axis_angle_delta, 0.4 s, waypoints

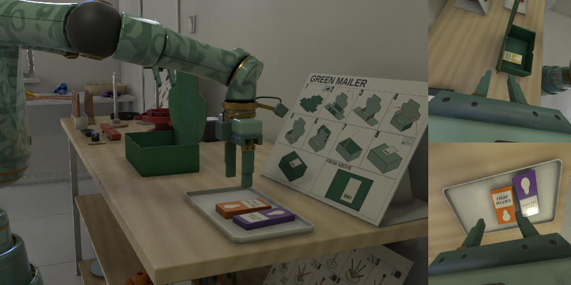R 539 -444 77, 0 1 -100, 2 -100 -1, 66. L 574 203 219, 1 -65 -76, -100 -4 2, 35. Base. Camera 150 -1299 332, 36 91 -19, 93 -37 0

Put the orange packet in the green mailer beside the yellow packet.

right position: 0.2 -0.9 -0.7; rotation: -0.81 -0.59 -0.05 0.6
left position: 0.0 0.0 0.0
base: 0.0 0.0 0.0
